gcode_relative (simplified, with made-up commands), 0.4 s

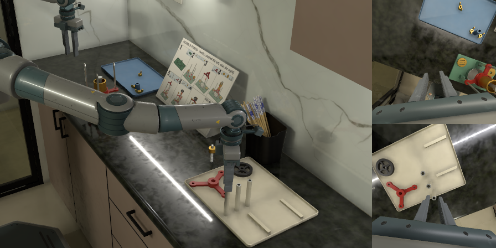R 609 -733 132, 0 0 -100, -52 -85 0, 27. L 517 360 197, 0 1 -100, 49 -87 0, 37. Base. Camera -197 -1746 1140, 46 72 -52, 85 -53 1

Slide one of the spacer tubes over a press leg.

T1 G91 G1 X0.5 Y-0.4 Z-39.1 A0.3 B0.0 C-0.1 S27.2
